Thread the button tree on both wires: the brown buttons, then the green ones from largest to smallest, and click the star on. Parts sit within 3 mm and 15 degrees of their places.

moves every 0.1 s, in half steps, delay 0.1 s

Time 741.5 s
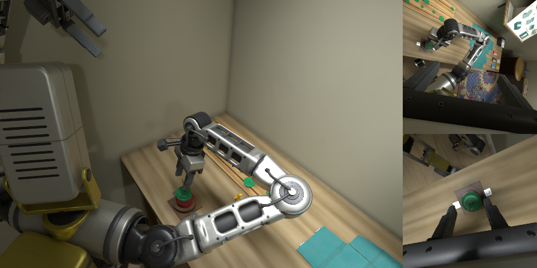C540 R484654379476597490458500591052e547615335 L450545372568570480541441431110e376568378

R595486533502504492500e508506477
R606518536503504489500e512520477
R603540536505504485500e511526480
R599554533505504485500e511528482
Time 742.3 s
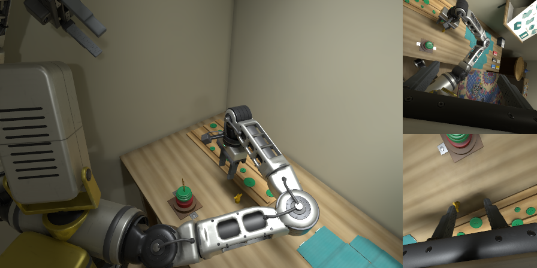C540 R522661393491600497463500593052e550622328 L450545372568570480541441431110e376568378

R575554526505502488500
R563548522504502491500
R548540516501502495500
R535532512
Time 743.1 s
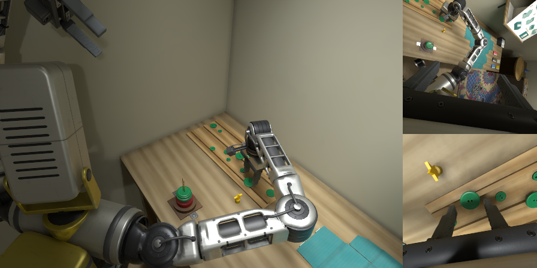C540 R543677400500600500466500594052e551626329 L450545372568570480541441431110e376568378

R500500500
R500508500
R500524500
R499534498
R499532498
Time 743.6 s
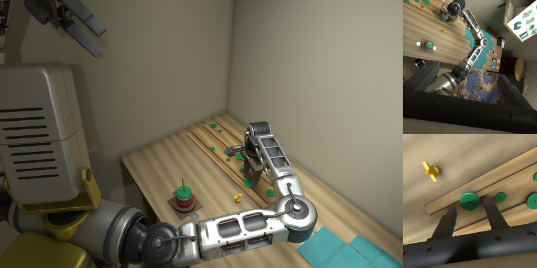C540 R543679400500600500466500594052e551627329 L450545372568570480541441431110e376568378

R500520500
R500510500
hold
hold
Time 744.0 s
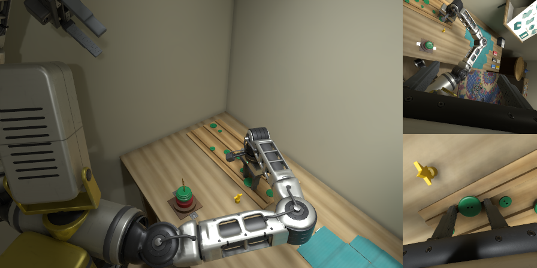C540 R543684400500600500466500594052e551629328 L450545372568570480541441431110e376568378

R500500500500500500486
hold
hold
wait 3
R500498500
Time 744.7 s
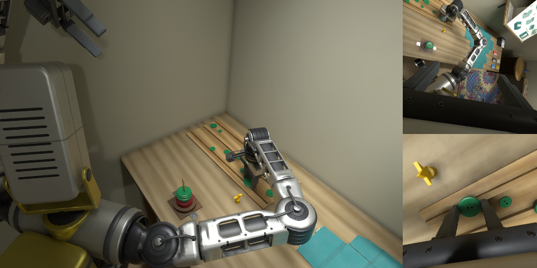C540 R543684400500600500466500594042e551629328 L450545372568570480541441431110e376568378

R498480501
R495458499500500500494
R480442493500496500500
R463436487500494500500
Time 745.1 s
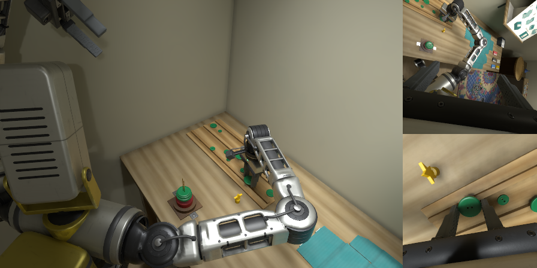C540 R543679400500600500466500594042e551628328 L450545372568570480541441431110e376568378

R441436481500490500500
R423442475500486500500e496476498
R417448471500484500500e496476500
R417450471498484501500e494474506
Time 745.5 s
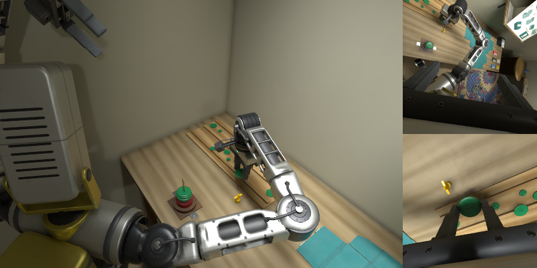C540 R531666396501600501459500591042e550624327 L450545372568571480541441431110e376568378

R415450472498482501500
R414450471499482503500
R413456469501482502500
R414462471500484500500
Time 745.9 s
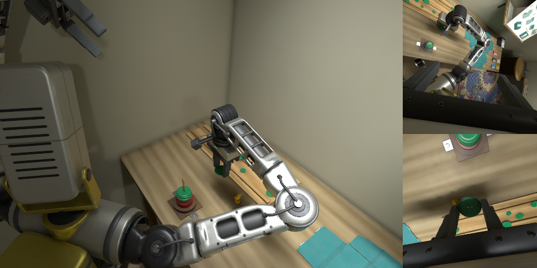C540 R513655389500600500447500585042e549618330 L450545372568570480541441431110e376568378

R416476474498486501500
R422490476498488501500
R434502478499492503500e483476523
R445506481501494502500
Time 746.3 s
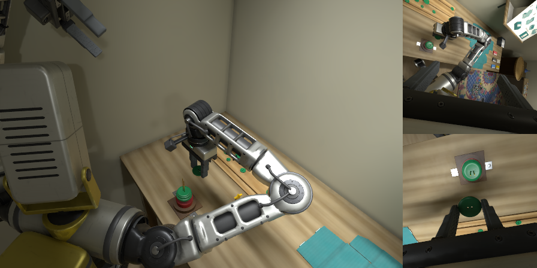C540 R495649383501600500439500579042e546612336 L450545372568570480541441431110e376568378

R457508485
R466508489500498500500
R481504495
hold
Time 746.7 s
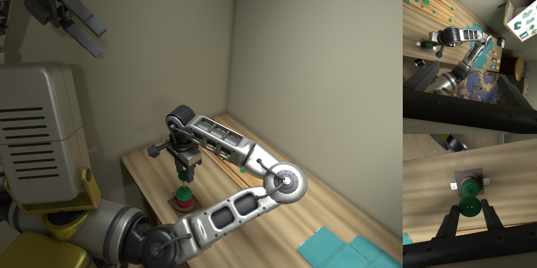C540 R485651380501600501436500577042e543609339 L450545372568571480541441431110e376568378

R500500500
hold
hold
R500506500
R500514500
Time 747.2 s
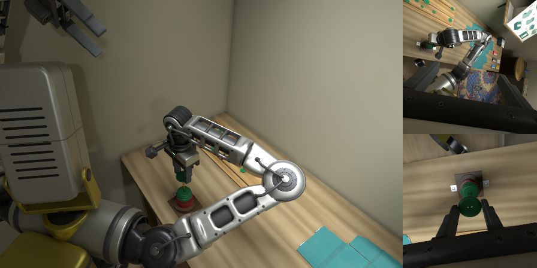C540 R484651380500600500436500577042e543608340 L450545372568570480541441431110e376568378

R500516500
R500516500
R500518500
R500520500
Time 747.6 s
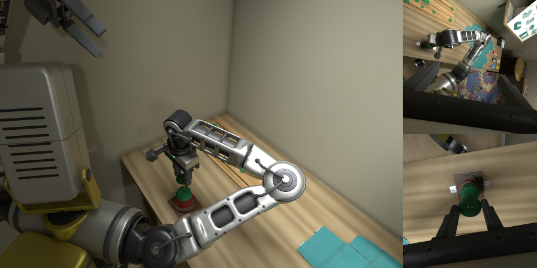C540 R484655380501600500436500577042e543610340 L450545372568570480541441431110e376568378

R500528500
R500540500
R500548500e504514502
R500546500e504512500
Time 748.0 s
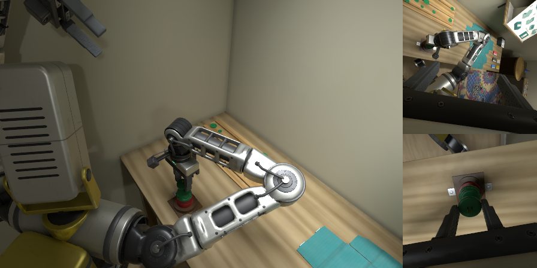C540 R484662380500600500436500577042e544612341 L450545372568570480541441431110e376568378

R500536500
R500522500
R500510500
hold
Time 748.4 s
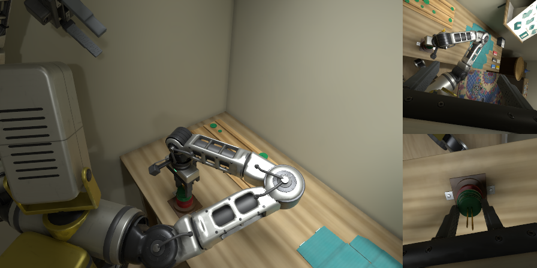C540 R484669380500600500436500577042e545615341 L450545372568570480541441431110e376568378

hold
hold
R500500500500500500510
R500500500500500500505
hold
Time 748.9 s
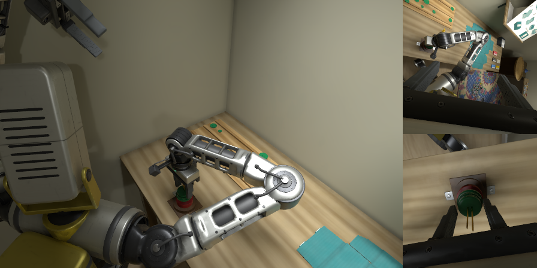C540 R484669380500600500436500577052e545615341 L450545372568570480541441431110e376568378

hold
R500484500
R500452500
R502422503
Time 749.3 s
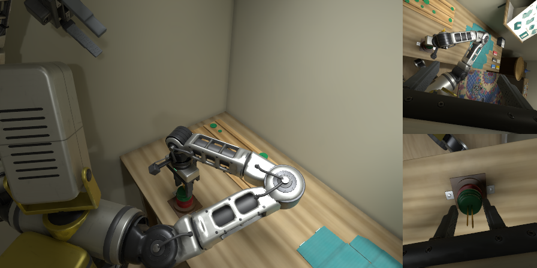C540 R484666380500600500436500577047e545615341 L450545372568570480541441431110e376568378

R509404508
R526416525e492472493
R552452551e498492497
R571490572498502501500e503512505
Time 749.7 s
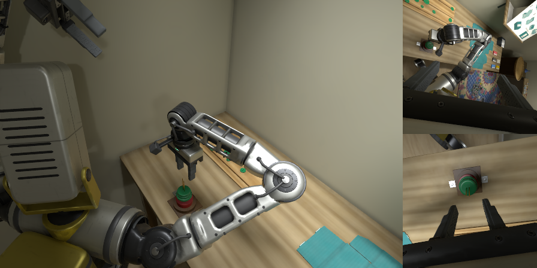C540 R488648384500600501436500577047e543609339 L450545372568570480541441431110e376568378

R579516577500504500500e506524510
R579530577502504499500e503522514
R575540575502504499500
R575548575500504500500
